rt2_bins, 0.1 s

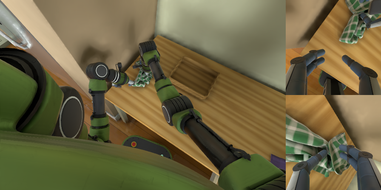R 605 214 809, 43 34 -84, 65 53 55, 30, tips 0 -24 145, 12 23 147, -12 23 147. L 406 259 867, 27 4 -96, 30 -95 5, 43, tips 0 31 145, 12 -29 147, -12 -29 146. Base. Head 21 65. Camera 90 24 1543, 39 15 -91, 36 -93 0

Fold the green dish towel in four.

0 128 128 128 128 128 128 194 128 128 128 128 128 128 128 128 128 128 128 128 128 128 128 169 128 128 128 128 128 128 128 128 128 128 128 128 128 128
